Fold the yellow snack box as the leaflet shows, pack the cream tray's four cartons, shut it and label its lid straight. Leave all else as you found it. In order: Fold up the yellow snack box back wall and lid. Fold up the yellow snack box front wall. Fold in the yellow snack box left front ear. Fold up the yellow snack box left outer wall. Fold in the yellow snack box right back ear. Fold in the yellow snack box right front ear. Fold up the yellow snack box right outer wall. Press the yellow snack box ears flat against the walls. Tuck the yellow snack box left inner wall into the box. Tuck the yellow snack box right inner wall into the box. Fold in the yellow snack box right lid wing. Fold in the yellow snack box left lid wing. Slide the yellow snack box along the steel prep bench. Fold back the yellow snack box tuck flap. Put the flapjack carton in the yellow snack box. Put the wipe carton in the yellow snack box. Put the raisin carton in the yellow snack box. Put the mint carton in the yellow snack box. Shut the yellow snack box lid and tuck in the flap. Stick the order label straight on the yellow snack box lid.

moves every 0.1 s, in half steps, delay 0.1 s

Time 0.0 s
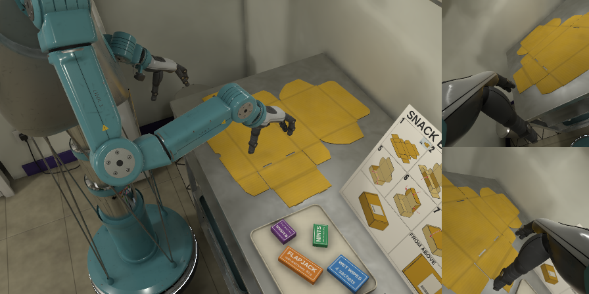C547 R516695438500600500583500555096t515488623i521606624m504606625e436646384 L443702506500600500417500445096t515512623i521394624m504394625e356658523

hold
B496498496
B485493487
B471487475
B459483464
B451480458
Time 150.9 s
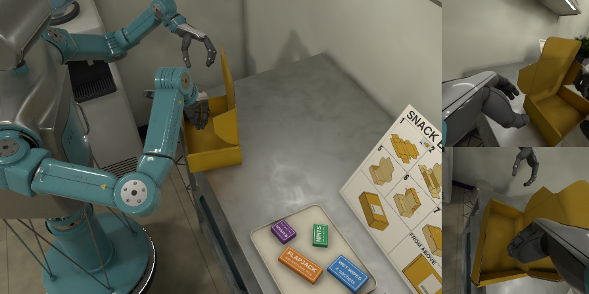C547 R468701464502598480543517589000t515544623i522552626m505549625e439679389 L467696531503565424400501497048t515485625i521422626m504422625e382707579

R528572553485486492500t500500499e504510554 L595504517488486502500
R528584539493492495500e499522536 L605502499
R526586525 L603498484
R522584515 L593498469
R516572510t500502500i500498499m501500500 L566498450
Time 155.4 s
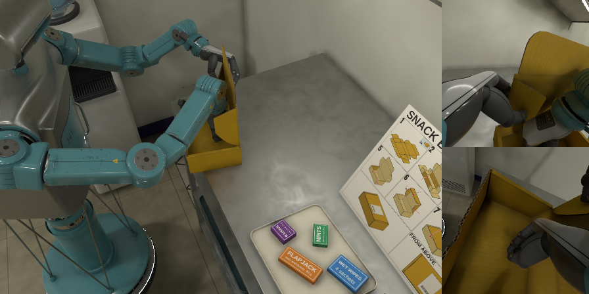C547 R478730478491594467527534590000t513537623i521545622m505547623e439685413 L489697500511558419401499486010t516472622i521448623m504446623e403710559

Lt500487496
Lt501486496i498518493m501507498
Lt500490497i498513495m500504499
Lt500490497i498511495m499502499
Li497510495
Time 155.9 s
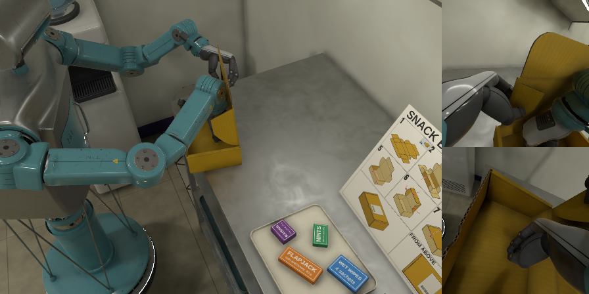C547 R478730478491594467527534590000t513537623i521545622m505547623e439685413 L489697500511558419401499486002t516470623i522453624m505451623e403710559

Lt500485496m500503499
Lt500491498i499506497m500502499
L498504500t501499500i504502500m500501500
L496504501t501501500i506500500m500499500
L494502499t501502500i503499500m500498500
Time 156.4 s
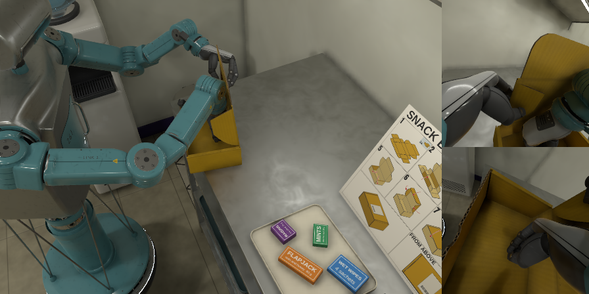C547 R478730478491594467527534590000t513537623i521545622m505547623e439685413 L488696500511558419401499486004t515470623i521453624m504451623e403710559

L493502505t500502500i501498500m500498500
L491500523t500502499i501498499m500498499
L488500544t500506500i501488500m500491500
L479500568t500511500i498482499m501484500
L473502579t500511501i496476499m501483500
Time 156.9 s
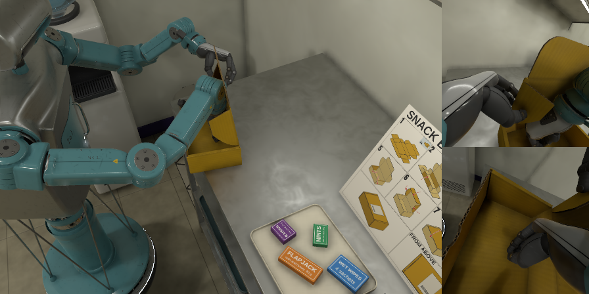C547 R478730478491594467527534590000t513537623i521545622m505547623e439685413 L486696505511558419401499486015t516476623i526447624m504445624e400710562

L469502583t500505501i497485500m500486501
L473504570t500498501i498495501m499494501
L485502538t500495500m499499501
L497502510500500500500t500494500i499503501
hold
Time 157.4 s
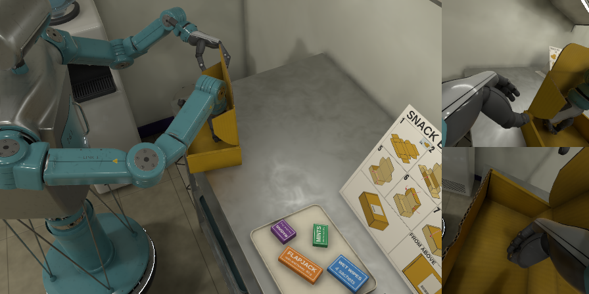C547 R478730478491594467527534590000t513537623i521545622m505547623e439685413 L479697522511558419401500486041t516482624i522427625m504427625e390710572

hold
hold
Ri502509503
hold
L504502499
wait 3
R497518490507504489500 L501456508t499497500i500504500m500504500
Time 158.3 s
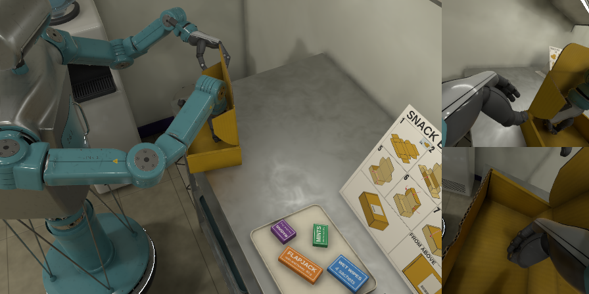C547 R478730478491594467527534590000t513537623i522546622m505546622e439685413 L479697522511558419401500486035t516479624i521428625m504428625e390710572

R497518490515506478500 L502412514t499496500
R494518489518506471500i502508504 L502390514502500500500i500504500
R494518489518506471500t501508498i501505503m500501501 L501394508504500501500t500498500m501500500
R497520490518506471500t503519493i500497500m500497499 L505402491516498498500t501490498i500507498m500503499
R497522490518504471500t505530487i498491496m500493496 L510414468528496496500t500499500i500501500m500500501
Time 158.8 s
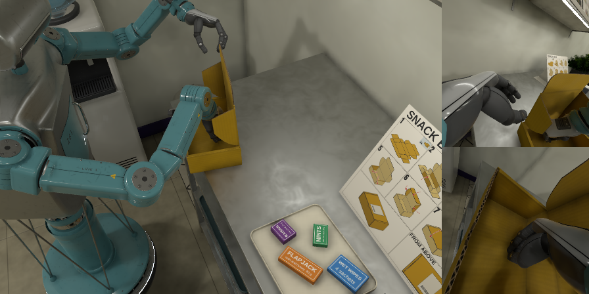C547 R477730478509597479536517592000t513538623i522545622m505548624e438690401 L479676525511559420401500486028t515475624i521433625m504432625e398699574

R497524490518504471500t505530487m500493496 L513436452533494493500t501493499i500505499m500503500
R497524490516506473500i498492496e478530455 L513454446535494493500t500504501i500496501m500499501
R499524490510504484500t506525488 L512466442538496495500
Ri499493497 L514470440538496495500m500499500
R505522491498502500500m502490495 L516476439537496493500i500499500
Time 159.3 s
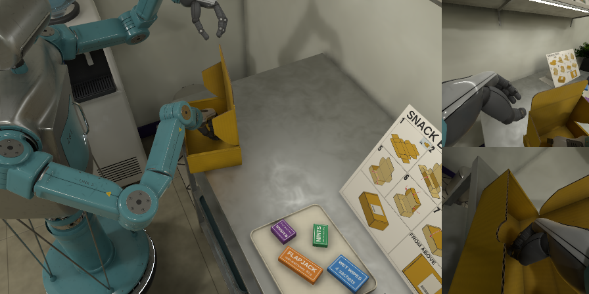C547 R477730478532595493540493592000t510545622i519542620m503551625e434697390 L481660514517579441402509483023t516472624i521434625m504433625e412681568

Rt509524489 L516476439537496493500
Rt509525489i501492497 L514476440537496493500
Ri501492496 L514482440536496495500
L517502445532496496500
Rt508522490i501495497m500490495 L520526453525496494500
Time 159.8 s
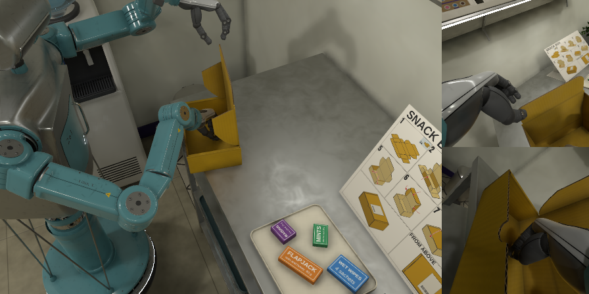C547 R477730478532594493540493591000t510544622i519541621m505552626e434697390 L484654499524593471403520484026t515474624i521433625m504433625e422666555

Rt507514494i502500500m500493497 L520546467516498496500
Rt506506497i503505502m500496498 L518554483
R505524493t505498500i504509504m500499499 L511538494
Rm500499500 L506516499
Rt503499500i502510505
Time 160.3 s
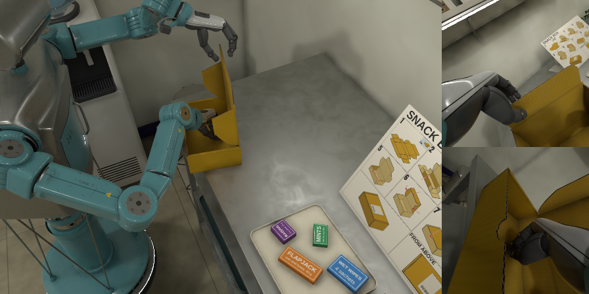C547 R477730478532594493540493591000t511544622i521542621m504552626e434697390 L488664492527595483404524486026t515474624i521433625m504433625e424667549

Rt505510496i501503502m500496498
Rt506521491i500497498m500492495
Rt507526488i500493496m501490494
Ri499494497 Lt500497500i500502500m500502500
Rt507521490 Lt500495500i500504500m500505500
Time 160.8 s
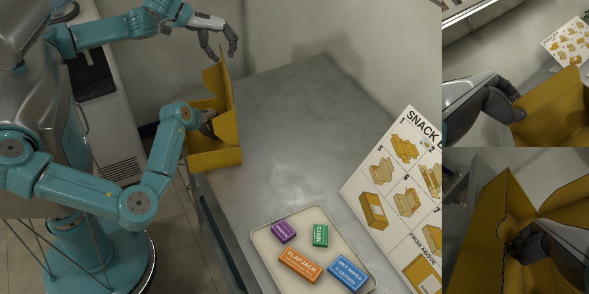C547 R477730478532594493540493591000t511547621i521541620m502551625e434697390 L488664492527595483404524486026t515474624i521433625m504433625e424668549

Rt509521490i501494498
Rt509518492i502496499m502490495 Lt500496500i500504500m500505500
Rt508510496i503501501m501493497 Lt500496500i500504500m500505500
Rt506502499i503506503m501496498 Lt500496500i500504500m500505500
Rt503494502i502512506m500498500 Lt499496500i500504500m500505500
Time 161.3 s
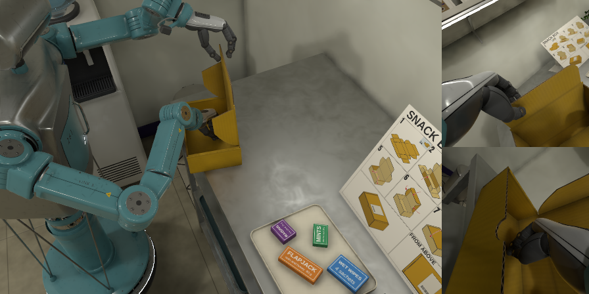C547 R478730478533594493540493591000t512548621i522539620m503553626e434697390 L488664492527595483404524486015t516468624i521438625m504439625e424668549

Lt499496500i500504500m500505500
Rt503496501 Lt500496500i500504500m500505500
Rt503498500i504511505m500499499 Lt500496500i500505500m500505500
Rt503498500i504512505m500499499 Lt500496500i500505500m500504500
Rt502498501 Lt500501500i500505500m500501500
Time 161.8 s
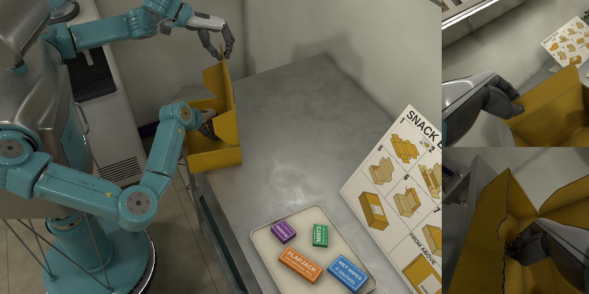C547 R477730478532594493540493591000t511544621i521539621m503552627e434697390 L488664492527595483404524486002t515463624i521444625m504446626e424668549

Ri505512505 Lt500496499i500502499m500502499
Lt501488496i499506497m500504498
Lt502481493i499509496m500506497
Rt501497500i505513505 Lt502480492i499510495m500507496
Li499511495m501508496
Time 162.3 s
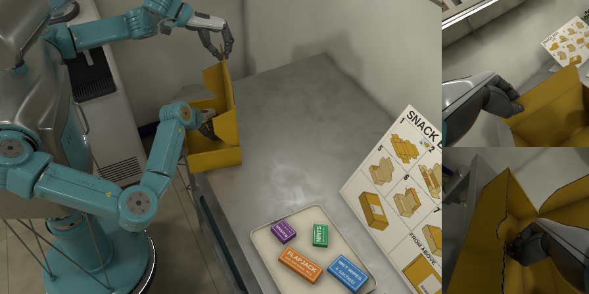C547 R477730478532594493540493591000t510544621i521540620m503553626e434697390 L488664492527595483404524486000t515460624i521447625m504448625e424668549

Ri506513506 Li499512495
hold
hold
Rt500497501 L490504497502500486500
Rm501498499 L479508497504500469500
Rt500497501 L473510496505500463500
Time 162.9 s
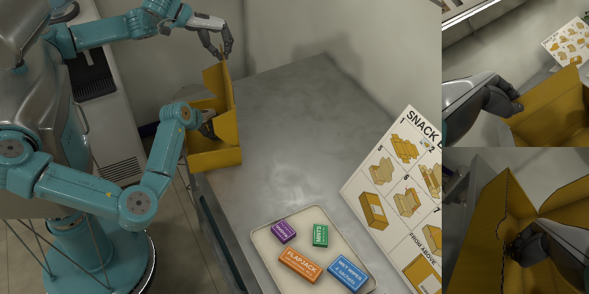C547 R478730478532594493540493591000t510544620i521539621m503552626e434696390 L488664492530594484405528486000t515460624i522447625m505448625e423669550

L475512495505500463500
Ri507514506 L475518495507500463500e484530529
Rt500497501 L477524495507500463500
L479528497507500465500
L481532497505500465500
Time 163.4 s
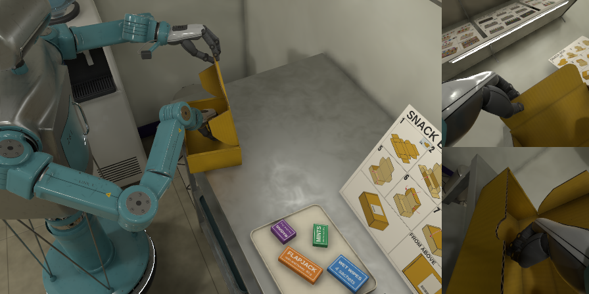C547 R478730478532594493540493591000t510543620i521540621m504552626e434697390 L481665491561578488421560488000t516459624i522446625m505447626e419677558

L485540496505500465500
L490548497507500467500t501484494i498514494
L500552500508500469500e474544516
L514554500506500473500e476538513
L537554503504500483500
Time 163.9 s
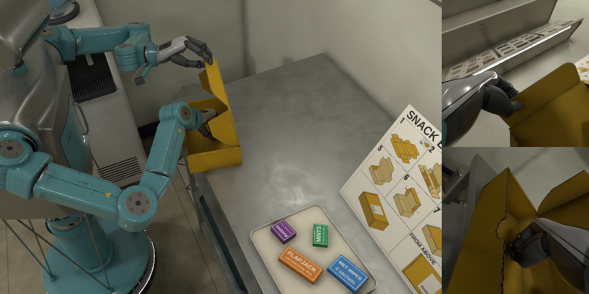C547 R478729478533594493540493591000t510543621i522540621m504552626e434697390 L476669490584553491446584491000t517456622i523444626m505444627e414688562

L555548506503500490500t501485493i498514494m500511495
L564544509503500492500
Rt499497500 L564542509503500494500t502482492i498511495m500510495e497512496
L564542509e503506492
L558538508e503504492
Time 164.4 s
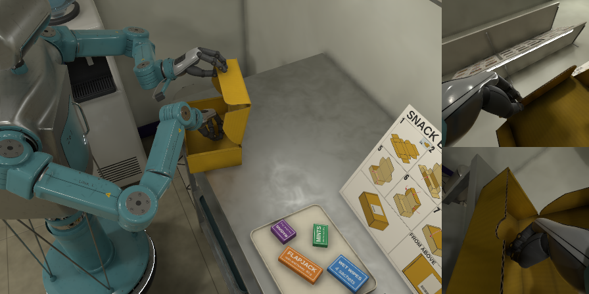C547 R478729478533594493540493591000t510543620i521540621m504552626e434697390 L488677492591541493458591494000t515459624i522446625m505444627e411693563

L514518502e500502498
L469494496499500506500e499496504
Rt500498501 L457468494496498517500e508478503
L467456495496498527500
Rm500498499 L483468496497500523500
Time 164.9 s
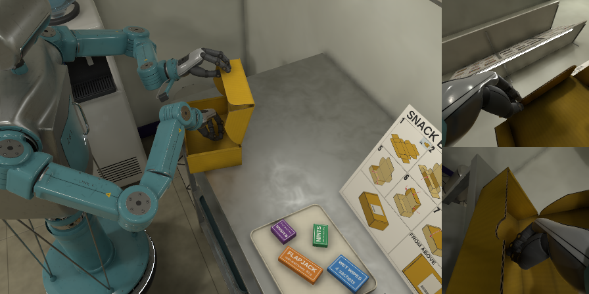C547 R478730478532594493540493591000t509542620i521540621m504552626e434697390 L488676492590544493456589493000t515459624i522446625m505445626e412692563

Lt503480492i499510497m500509497
hold
hold
hold
L502502502t501490497i499506498m500505498
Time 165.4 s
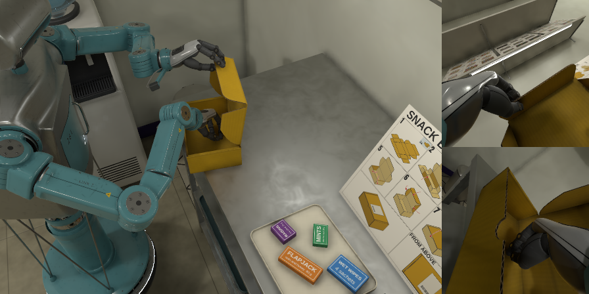C547 R478730478532594493540493591000t509542620i521539621m504551626e434697390 L485672492585552492447585492000t515458624i522445626m504445627e413688562

Lt500500499i500500499m500500499
L502502500t500501500i500499500m500499500
L502502500t500501500i500498500m500498500
L500502502t500502500i500498500m500498500
Rm500498499 L496498503t500502500i500497500m500497500
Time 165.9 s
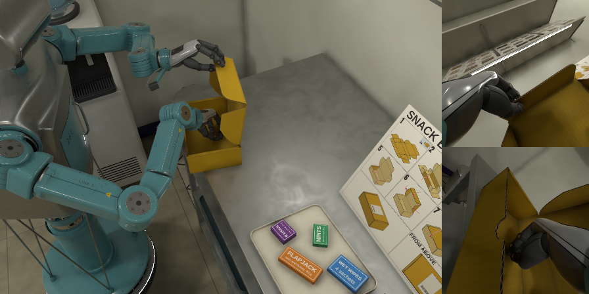C547 R478730478532594493540493591000t509542620i521540621m504551626e434697390 L484672491585552492447585492002t515460624i522443626m504443627e413688563

L476486503t500509500i500492499m500491499
Ri506514505 L459474510502502502500t500515500i499487499m500488498
L458474532505510509500t500515501i499487500m500488499
R501524494m501498499 L469480555510518517500i499492500e453454579
R509514491 L481488569515526522500t500505500e430444595
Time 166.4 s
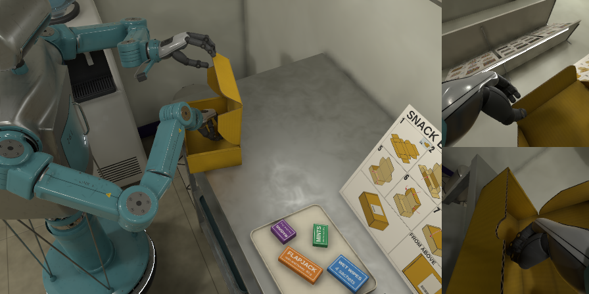C547 R478730478532594493540493591000t509542620i521540620m503551626e434697390 L476667496582556489443582497030t515475624i521430625m504430625e411685567

R520504483i506513506 L490496572515528524500m500499500e418444592
R532504469 L494500574515528524500
R539508460 L496500573515528524500t500501500
R545512463i501505501m500498499 L492502574514528526500
R551514477i499502500 L492506574514528526500
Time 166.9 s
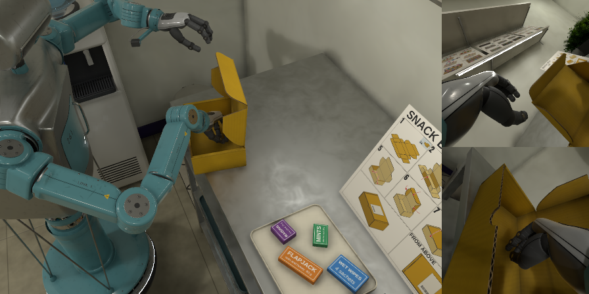C547 R483728473532595493540493591000t510541621i526550625m504551626e434695387 L472667515565574481430568524035t515478624i521428625m504428626e391671589

R558514494i498501500 L490520576513528524500
R560512508i499502501 L489534578513528524500
R559510518i499503501 L483550581515528524500
R559510520t499500500 L479562582516528526500
R561510520 L477568582516530526500
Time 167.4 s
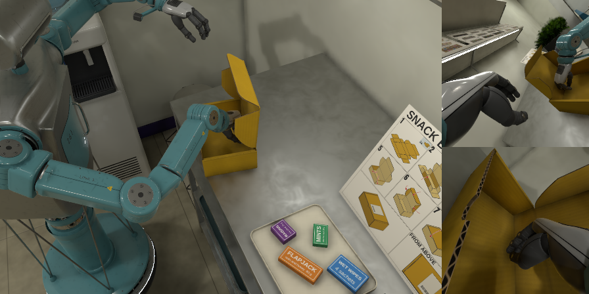C547 R497729474531595492540494591000t510540621i522545623m504550625e436692393 L468675535542588479427547549035t515478624i521428625m504428626e374665596

R559508520 L477570582515530524500
R559508520t499501501 L477570580515530524500
R551506519 L478570574515528524500
R515492508 L485560538513524520500
R474474500i501505502 L494546503512518516500
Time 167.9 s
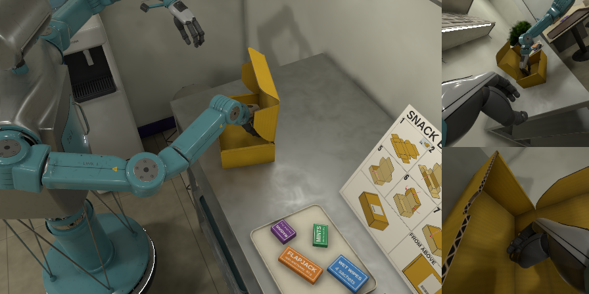C547 R511729479531595492540494591000t509541622i522546623m504551626e439687408 L460693556517597483435524572035t515478624i521428625m504428626e371668597

R447448499502506502500i500502501 L498526488507510509500
R440430506505514503500e505480465
R440418517505522507500
R442416516507526509500i499499500
R447426493508530511500 L500500498
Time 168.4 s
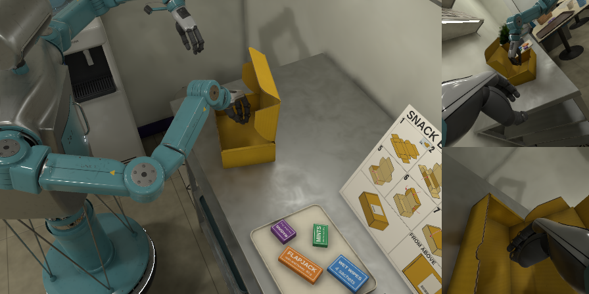C547 R497713481527596492551493586000t510541622i522550625m504551626e440684401 L460698555510598486438518577035t515478624i521428625m504428626e374669596

R448444463508534513500
R455462436508536513500
R458478417508536513500
R464488412508536513500
R468492414508536513500
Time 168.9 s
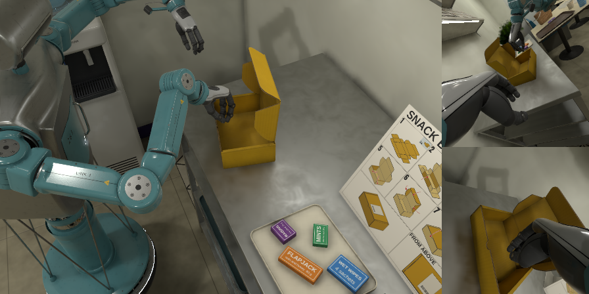C547 R484702467515599493575493566000t510541622i521549625m504551626e439682391 L460698555511598486438518577035t515478624i521428625m504428626e374669596

R475496423508536515500
R482500430508534515500e483500452
R489504439508534513500e484500460
R495506446508534511500e488502469
R500504468505522507500
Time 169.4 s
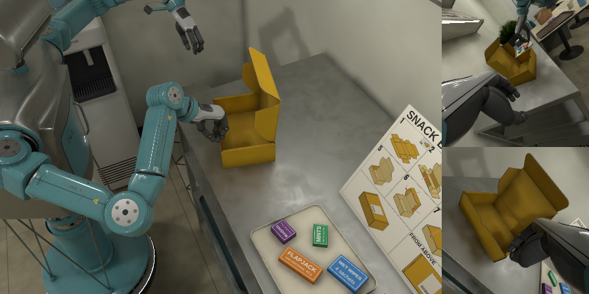C547 R478701449503600498592498538000t510541622i521549625m504551626e435683377 L460698555511598486438518577035t515478624i521428625m504428626e374669596

hold
hold
hold
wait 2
R498500500 L498500500
hold
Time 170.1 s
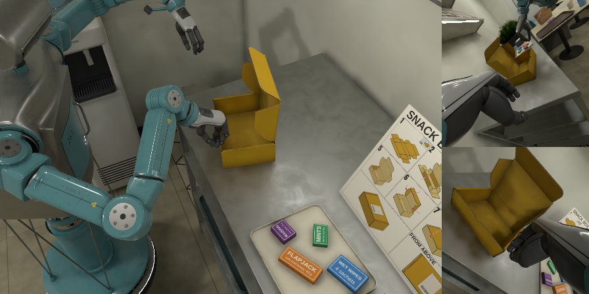C547 R478702446500600500595500532000t510541622i521549625m504551626e434683375 L460698555511598486438517577035t515478624i521428625m504428626e374669596

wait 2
B501499500
B505493500
B512483500
R503502495500500502500 B521471499
B528462499
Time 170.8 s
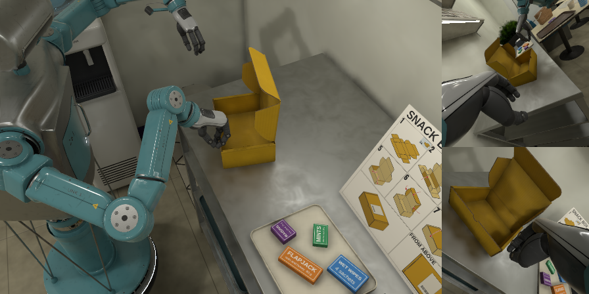C547 R480701444501600499595500532000t510541622i521549625m504551626e437683372 L462698552511598486438518576035t515478624i521428625m504428626e376669593

B533456499
B534454500
B532455500
B528461499
B522470499
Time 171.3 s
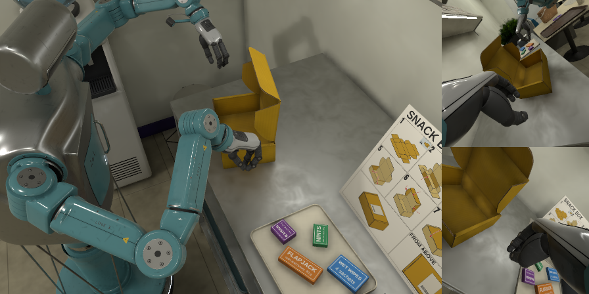C547 R501702422500600500595501532000t510541622i521549625m504551626e456683351 L482698530510598486438517577035t515478624i521428625m504428626e396669572

B514482500
hold
L497500505500500500500
hold
hold
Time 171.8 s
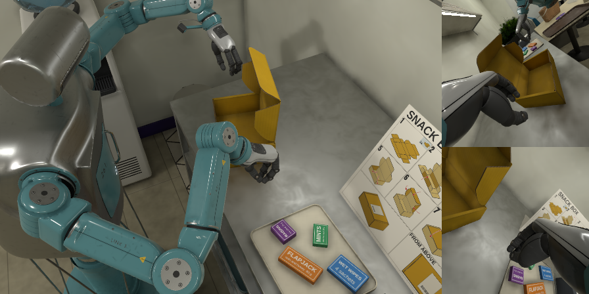C547 R508701414500600500595501532000t510541622i521549625m504551626e464683342 L490698522510599486438517577035t515478624i521428625m504428626e404669564

hold
hold
hold
hold
R503500493500498500500
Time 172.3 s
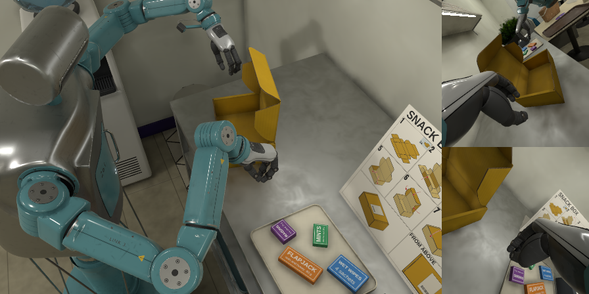C547 R508701414500600500595500532000t510541622i521549625m504551626e463683343 L489698522510599486438517577035t515478624i521428625m504428626e404669564

R513502466500486500500t499496500i500504501m500502500
R525502434500472500500t499483502i500517503m500510501
R532504415502464500500t498470501i500531502m499527500
R534502412502464500500t501470501i500529500m500529500
R534504412500464500500t503481500
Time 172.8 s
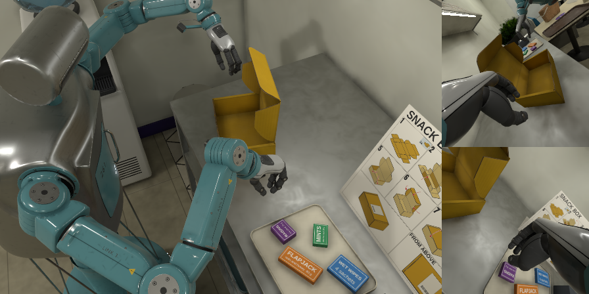C547 R512702402500600500588500547020t509527624i521564627m504561626e458683333 L489698522510599486438517577035t515478624i521428625m504428626e404669564

R534506414500464500500m501510499
R534516414500468500500t503498500
R535526418500472500500t502500500
R532540429500480498500
R530552439500488498500t502501501
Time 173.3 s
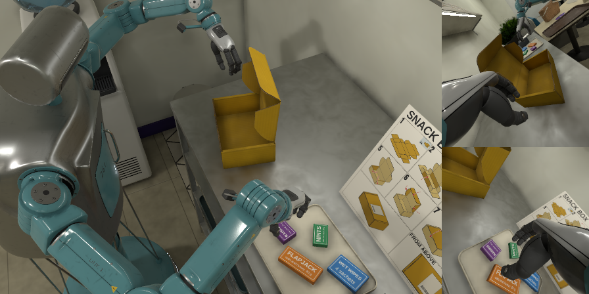C547 R521705380499600500570500571059t512509624i521583626m504583625e451683324 L489698522510599486438517577035t515478624i521428625m504428626e404669564

R527560448
R524560456
R514540474
R505516491
Rt501501500
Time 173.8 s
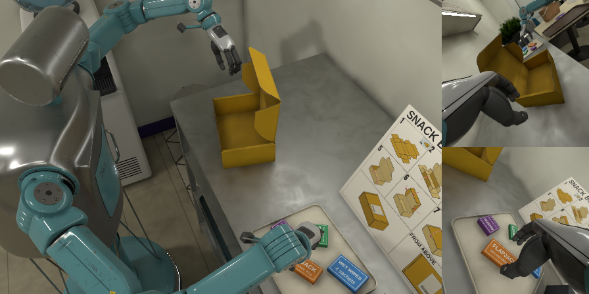C547 R528719367500600500566500575058t514510624i521583626m504583625e449687323 L490698522510599486438517577035t515478624i521428625m504428626e404669564

hold
hold
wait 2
R500498500
hold
hold
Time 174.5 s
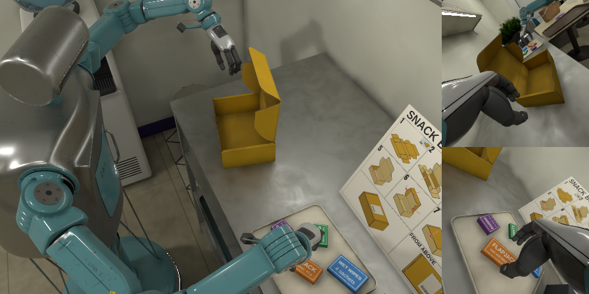C547 R528719367500600500566500575058t515510624i521583626m504583625e449687323 L489698522510599486438517577035t515478624i521428625m504428626e404669564

hold
R500524502
R500546502
R500552500
R500538500
R500522500
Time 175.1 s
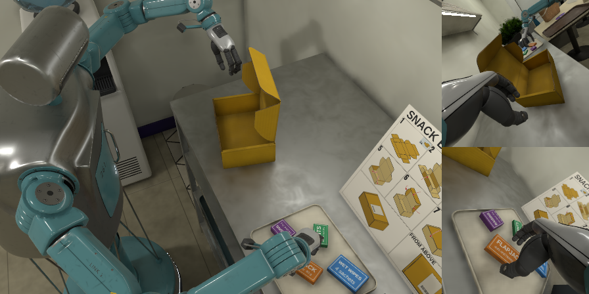C547 R528726367500600500566500575058t515510624i521583626m504583625e448690323 L490698522510599486438517577035t515478624i521428625m504428626e404669564

hold
hold
hold
Rt500505500i500496500m500495500
hold
Ri500496500m500495500
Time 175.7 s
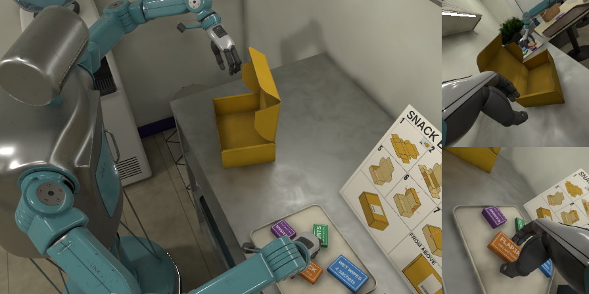C547 R528729367500600500566500575054t515512624i521581626m504581625e448691323 L489698522510599486438517577035t515478624i521428625m504428626e404669564

Rt500504500i500494500m500495500
Rt500504500m500495500
Rt500504500i500494500m500495500
Rt500504500i500493500m500495500
Rt500504500i500493500m500495500
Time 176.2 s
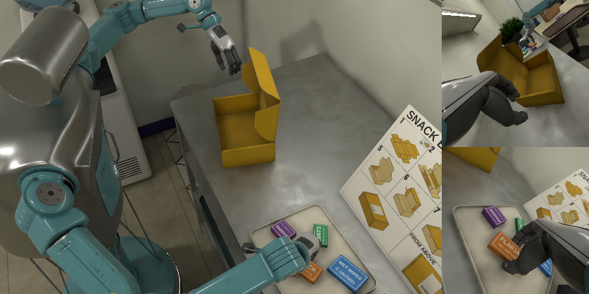C547 R528729367500600500566500575041t515518625i521574626m504574625e448691323 L489698522510599486438517577035t515478624i521428625m504428626e404669564

Rt500501500i500497500m500499500
Rt501507499i499496499m500499499
Rt501512498i499493498m500498499
Rt501515497i499491497m500496498
Rm500496499
Rt501515498i500490498m500495499
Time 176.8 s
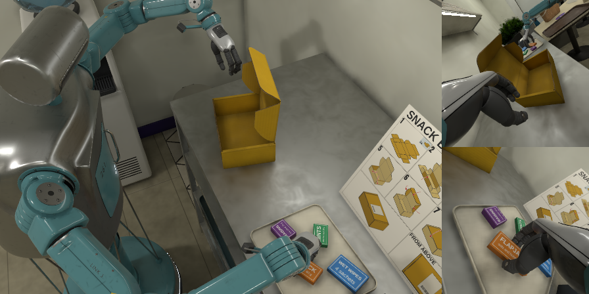C547 R528729367500600500566500575037t515519624i521571626m504572625e448691323 L489698522510599486438517577035t515478624i521428625m504428626e404669564

Rm500495499
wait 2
R498474502
R497444505e509472495
R488418518
R479408535
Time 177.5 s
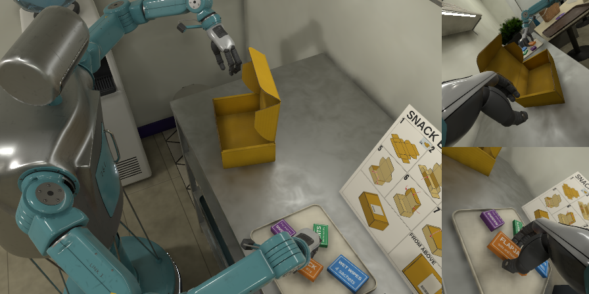C547 R528723368500600500566500575037t515519625i521571626m504572625e448688323 L490698522510599486438517577035t515478624i521428625m504428626e404669564

R469414553500504500500
R463428566500510502500
R455454579500518502500
R448476590500524500500
R445492597500528500500
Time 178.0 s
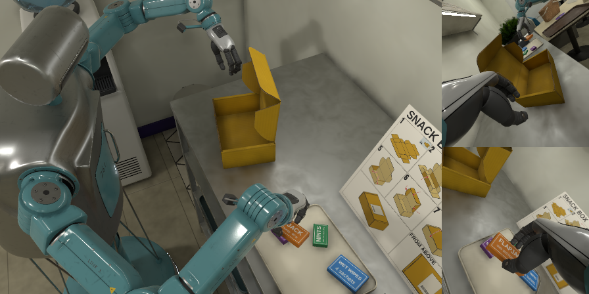C547 R519704382500600500572500570037t515519625i521571626m504571625e451682323 L489698522510599486438517577035t515478624i521428625m504428626e404669564

R445498595502530500500
R445500595502530502500
R445502595502530502500
R445502597500530500500
R445502597500530500500e544500583
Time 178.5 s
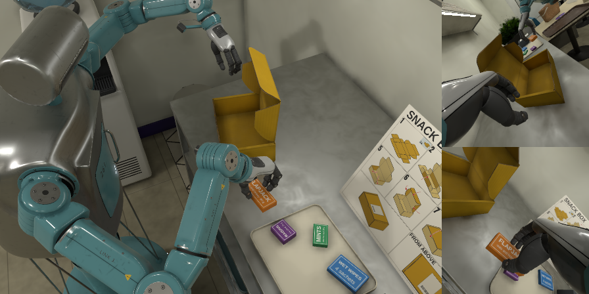C547 R505703407500600500587500549037t515519625i521571626m504571625e458685333 L489698522510599486438517577035t515478624i521428625m504428626e404669564

R445500597500528500500
R447500596500528502500e538484600
R454500600500526502500e535460600
R462500602500522500500e530440599
R473502605500514500500e522432598
